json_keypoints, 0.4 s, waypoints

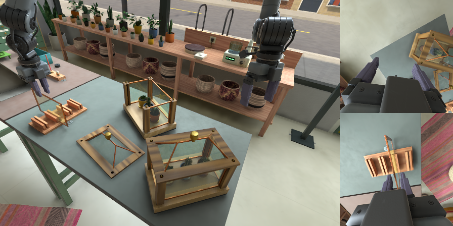R 254 -670 162, 0 0 -100, 86 -51 0, 24. L 421 158 296, 15 6 -99, 35 -94 0, 94. Base. Camera 922 -158 607, -79 5 -61, 0 100 8
{"right": {"points": [253.7, -669.7, 282.2, 235.3, -658.8, 162.1, 273.1, -681.0, 162.3]}, "left": {"points": [402.7, 151.5, 414.8, 441.4, 105.1, 296.5, 401.0, 211.7, 296.4]}, "base": [0.0, 0.0, 0.000]}

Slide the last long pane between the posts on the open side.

{"right": {"points": [253.2, -669.3, 250.8, 245.1, -664.2, 130.7, 262.4, -674.3, 130.8]}, "left": {"points": [402.5, 151.8, 414.8, 441.2, 105.5, 296.5, 400.8, 212.1, 296.5]}}
